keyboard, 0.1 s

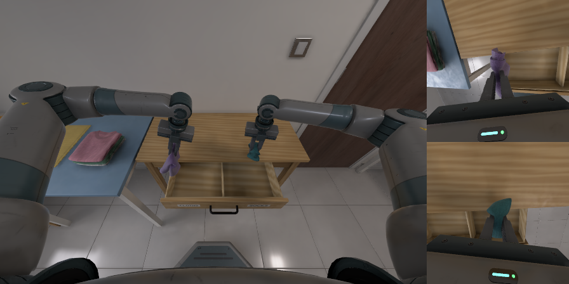R 202 559 439, 0 100 1, 98 0 -20, 20. L -183 511 394, -30 95 1, 95 30 0, 13. Base. Head 0 48. Camera 1419, 0 75 67, 100 0 0

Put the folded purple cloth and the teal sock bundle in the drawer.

R> f3 s17 q2 x1 L> f19 s7 j1 x5
